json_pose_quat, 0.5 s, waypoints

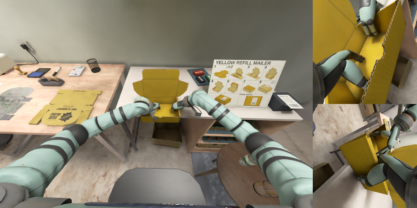R 522 -120 17, 37 -6 -93, -1 100 -6, 4, tips 13 28 104, 18 44 105, 4 45 104. L 490 21 13, 2 -1 -100, -86 50 -2, 81, tips 13 6 103, 18 -89 104, 3 -90 105. Base. Head 1 47. Camera 101 2 574, 64 2 -77, 2 -100 0
{"right": {"position": [0.522, -0.120, 0.017], "rotation": [0.190, -0.011, 0.981, -0.030], "gripper": 0.004, "thumb": [0.013, 0.028, 0.104], "index": [0.018, 0.044, 0.105], "middle": [0.004, 0.045, 0.104]}, "left": {"position": [0.490, 0.021, 0.013], "rotation": [0.007, -0.498, 0.867, -0.009], "gripper": 0.081, "thumb": [0.013, 0.006, 0.103], "index": [0.018, -0.089, 0.104], "middle": [0.003, -0.090, 0.105]}, "base": [0.000, 0.000, 0.000], "head": [0.024, 0.813]}

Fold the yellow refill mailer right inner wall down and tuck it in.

{"right": {"position": [0.523, -0.121, 0.014], "rotation": [0.190, -0.012, 0.981, -0.034], "gripper": 0.000, "thumb": [0.016, 0.054, 0.092], "index": [0.016, 0.029, 0.097], "middle": [0.004, 0.039, 0.101]}, "left": {"position": [0.505, -0.009, 0.017], "rotation": [0.025, -0.368, 0.929, 0.007], "thumb": [0.013, 0.010, 0.104], "middle": [0.003, -0.089, 0.106]}}
